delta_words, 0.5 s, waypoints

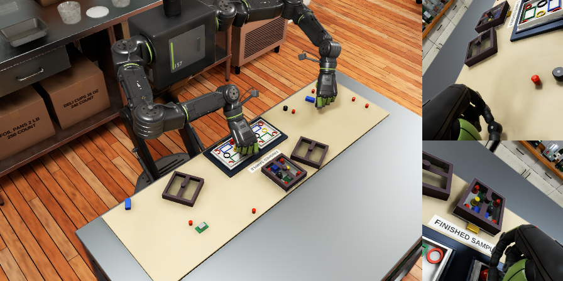R 123 1078 992, 1 100 0, 53 0 -85, 0, tips 18 40 104, 21 53 106, 7 43 68, -10 41 60, -21 40 54. L 425 1092 1254, 1 100 0, 13 0 99, 5, tips 18 -32 107, 18 -60 108, 6 -45 64, -10 -41 58, -22 -41 53. Base. Camera 1122, 0 72 70, 100 0 0

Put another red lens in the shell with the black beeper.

R right 7 up 7 near 178 ccw 7 open 12t500488503i497513502m499500505r500500505l500500505 L left 165 up 31 near 106 ccw 12 tipright 8 close 5t500497498i501504498m500500500r500500500l500500500 B500500500
